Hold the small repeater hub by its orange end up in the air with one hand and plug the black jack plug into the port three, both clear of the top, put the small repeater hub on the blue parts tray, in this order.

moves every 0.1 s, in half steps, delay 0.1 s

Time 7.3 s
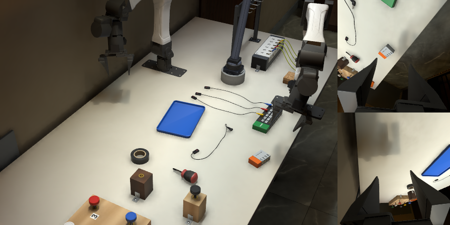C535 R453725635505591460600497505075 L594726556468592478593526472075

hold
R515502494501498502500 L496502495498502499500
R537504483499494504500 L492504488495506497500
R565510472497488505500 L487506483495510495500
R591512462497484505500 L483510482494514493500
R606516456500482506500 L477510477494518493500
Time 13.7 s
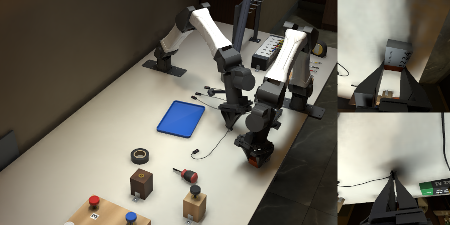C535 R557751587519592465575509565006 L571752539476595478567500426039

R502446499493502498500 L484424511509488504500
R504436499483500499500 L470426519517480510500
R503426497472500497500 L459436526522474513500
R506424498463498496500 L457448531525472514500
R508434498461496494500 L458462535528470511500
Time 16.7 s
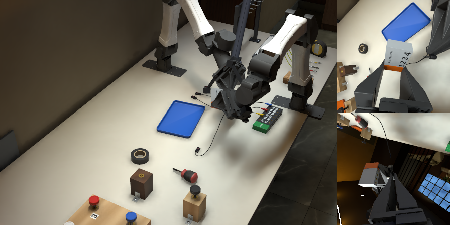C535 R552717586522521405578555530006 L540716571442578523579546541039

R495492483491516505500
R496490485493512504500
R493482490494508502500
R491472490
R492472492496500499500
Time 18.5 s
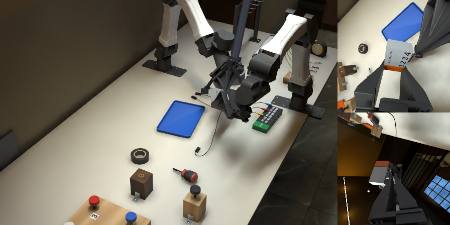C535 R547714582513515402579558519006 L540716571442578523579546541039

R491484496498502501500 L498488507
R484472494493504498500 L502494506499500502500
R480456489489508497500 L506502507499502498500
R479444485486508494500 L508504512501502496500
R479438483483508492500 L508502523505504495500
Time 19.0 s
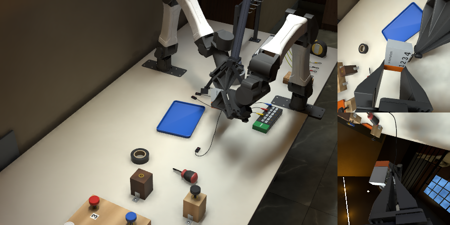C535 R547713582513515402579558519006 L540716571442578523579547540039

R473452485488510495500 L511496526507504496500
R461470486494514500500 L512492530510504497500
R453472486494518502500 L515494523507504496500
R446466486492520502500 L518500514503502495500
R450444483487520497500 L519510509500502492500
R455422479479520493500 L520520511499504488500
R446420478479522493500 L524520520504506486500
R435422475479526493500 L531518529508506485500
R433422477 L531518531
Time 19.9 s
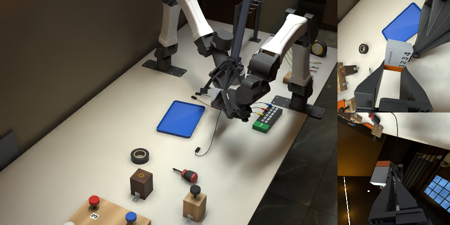C535 R546713581512515402579558518006 L540716571442578524579546540039

R435422477479526493500
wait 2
R410404475474540489500 L544528538511510478500
R380386471469554484500 L555538547513512472500
R357370471462564482500 L568546556515516465500
R334352471458574483500 L582552564517518458500
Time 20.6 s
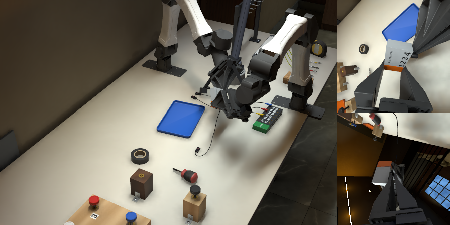C535 R544712581510514402581556517006 L540716571442578524579546541039

R312336474451584480500 L598558575521522450500
R290320478446594478500 L610566583524526445500
R271306483442602477500 L621568593527528441500
R256296487437610474500 L632572600530532436500
R254294488437610474500 L634572602531532433500
R259298486 L630572601530532436500
R284314484444596476500 L616566588526528443500
R311332478449584481500 L598558575521522450500
R340354476456570483500 L580550563518518460500
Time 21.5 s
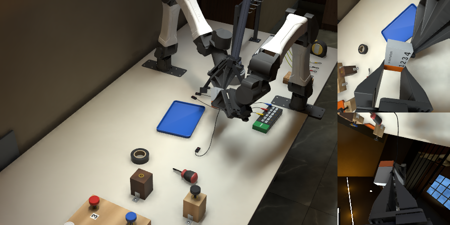C535 R543712581509514401581556516006 L540716572443578524579546541039

R368376474463558485500 L563542549514514467500
R396398477470546490500 L546530539510510476500
R424420480477532492500 L531520529508508483500
R451448487485520498500 L517508518504504493500
R474472495490506503500 L505498509502502499500
R495494504497496505500 L495486504499500504500
R511510509504488505500 L489478497498498509500
R514514513507488502500 L486474496499498511500
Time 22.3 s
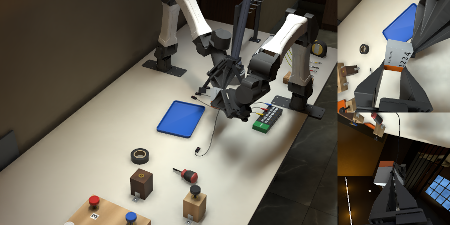C535 R544712581512514402580558518006 L539716571441577523578548540039

hold
R497504505502496501500 L492482502500500506500
R484494500498502501500 L502490506501500502500
R486492502498502501500 L502492506500500500500
R488492501498502501500
L502492506
hold
R490494501498502501510
R496508501501502502508
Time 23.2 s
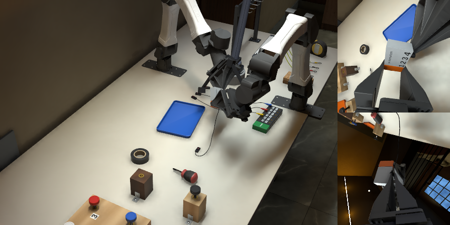C535 R544712581513514402579558519006 L539715571441577523578548541039

R501522502503504503500
R499524502503504503500
R497520503
R499504517502502499500
R497492534499502498500
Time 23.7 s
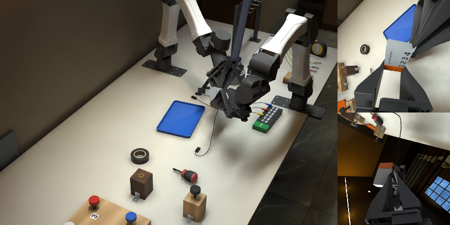C535 R545713581512515402579558518014 L539715571440577523578548541039

R496488551499500498500
R496486561
R492480567499502498500
R484468569499506498500 L502494506
R464444541499512496500 L497502503493506496500
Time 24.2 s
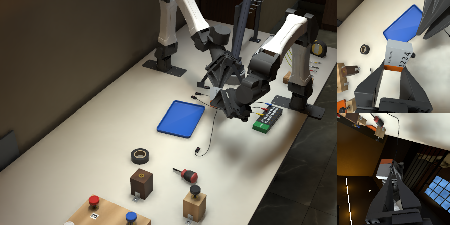C535 R544710593511515402580558518014 L539715571440577523578548541039

R446424507497516497500 L488512503487510491500
R452430491497514497500 L477518513480516487500
R463444487497512497500 L467522522476520482500
R477462492 L462526529473522478500
L458526528471522479500
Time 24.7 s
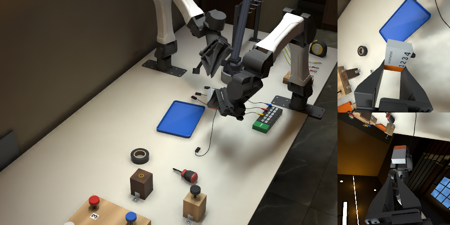C535 R535699594503515401581557511014 L535719574450585518586544527039

L458526526469522479500
L457524524467524480500
L457524524467524480500
R495478497 L456524529469524479500
L451534547470526475500
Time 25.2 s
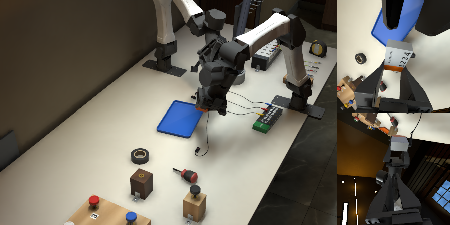C535 R533701595498518402579560510014 L527723576465594501594535502039

L444542566472528473500
L440550581474530472500
L435554595477530471500
L431558609479528470500
L425564618484524473500
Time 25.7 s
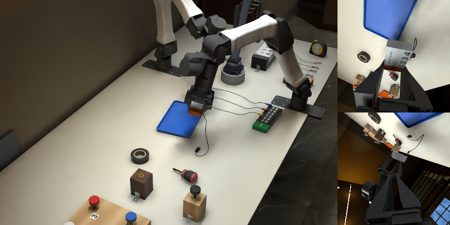C535 R526711600489532406573567514014 L521726574480595476596515476039

L428568622495516483500
L434566622507506494500
hold
L441562622521498502500
L441564622
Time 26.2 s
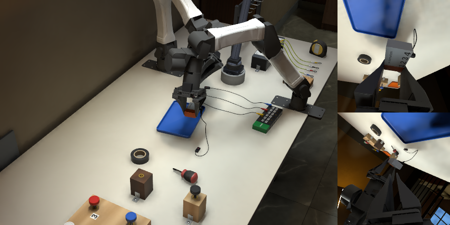C535 R524716603487539409569570519013 L518727574488592463594498466039

hold
hold
R551330430442486439500 L457550607523496508500
R522324431448490432500 L474542592524496510500
R483322432453498428500 L490532584
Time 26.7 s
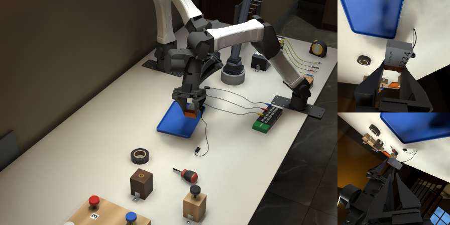C535 R524718603490543410572565523013 L518728574488592463594498465039

R439314432455510429500 L508520573
R398312433455524436500 L522518571
R365322440457534450500 L537526573
R342338448459540466500 L557540578
R347376472470532475500 L553540577
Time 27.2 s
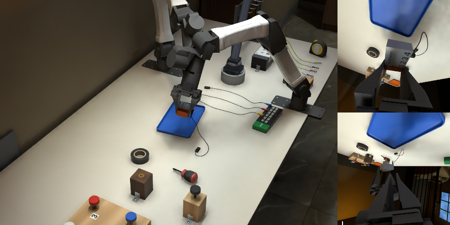C535 R509712604505555417591531526014 L514727574476590464595514473039

R369430507488522480500 L529534567516512475500
R388492544511512480500 L503536555512506482500
R395522564523510479500 L477538558
R402524573525508478500 L450532572509502495500
R414518572523506479500 L429524588509502502500
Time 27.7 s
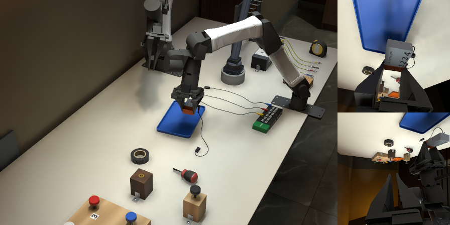C535 R480704610501555417598514511014 L516734588489596473595502468039

R428514562520504482500 L423524596509504504500
R444514547517504485500 L431540588
R460512534513502488500 L447554571507502502500
R479506520 L469546544505500503500
L480526524502500506500
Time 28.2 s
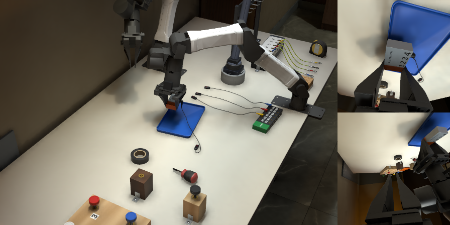C535 R467708622505566426600501508014 L502742605486596477594505466039

R496496501
hold
L501500504
hold
hold
L514494477496500499500
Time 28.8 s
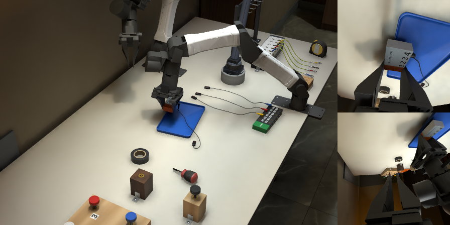C535 R466708623506567426600500508014 L500744607485596477594507466039

L528492451489502497500
L539486437486502496500
L539480431484502496500
L533486441487500499500
L524498458490500501500
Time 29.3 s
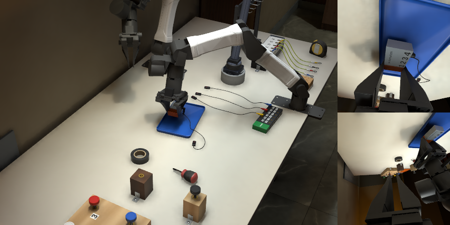C535 R466708623506567426600500508014 L507745597489595471593500464039

L513504486
L506506507
L509508510
L511514516
L511522518498500501500
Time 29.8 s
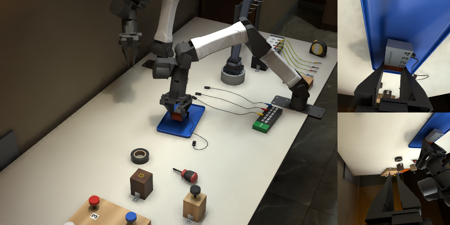C535 R466708623506567426600500508014 L508746596487594468593501464039

L511528516498500501500
L509530510497498503500
L504528501
L503514497495498505500
hold
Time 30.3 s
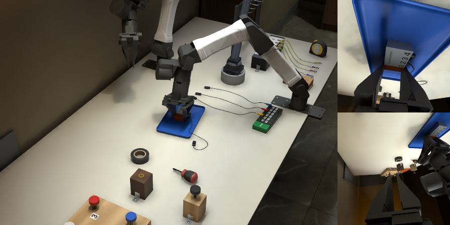C535 R466708623506567426600500508014 L510750599485594468593503464039

hold
hold
L503516495498498499518
hold
hold
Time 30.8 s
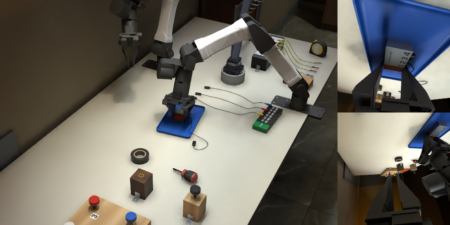C535 R466708623506567426600500508014 L510750599483593468593505464057

hold
L506514498
hold
L506502498
L506480500498498494500
L509456504
L505436505497498497500
L519428509496500501500
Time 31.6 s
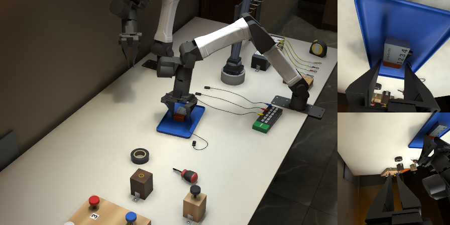C535 R466708623506567426600500508014 L511745599486594468593502464057

L542418515496500507500
L561410516496500516500
L569410516495498518500
L564424513496498516500
L553448512
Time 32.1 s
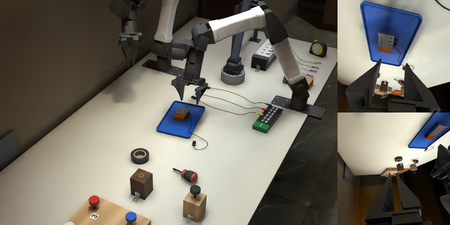C535 R466708623506567426600500508014 L522728602480592466593508465057

L538472508497500503500
L521488507
hold
hold
hold
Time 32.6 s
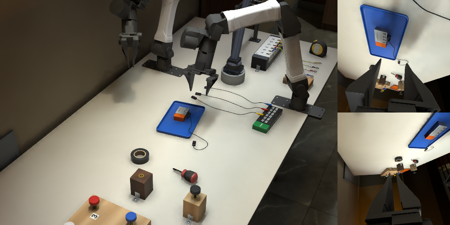C535 R466708623506567426600500508014 L527724603478591465593509464057

hold
hold
hold
hold
hold
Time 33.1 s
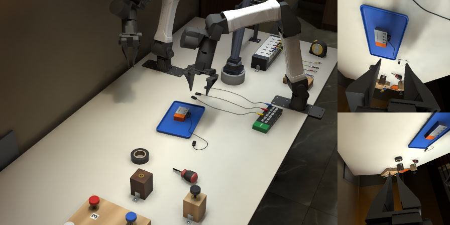C535 R466708623506567426600500508014 L527724603478591465593509464057

hold
hold
hold
hold
hold
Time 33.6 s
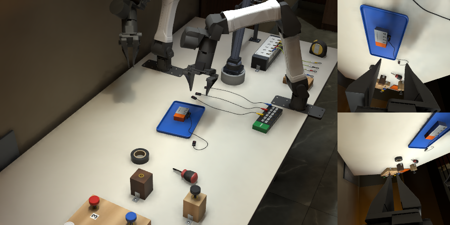C535 R466708623506567426600500508014 L527724603478591465593509464057

done
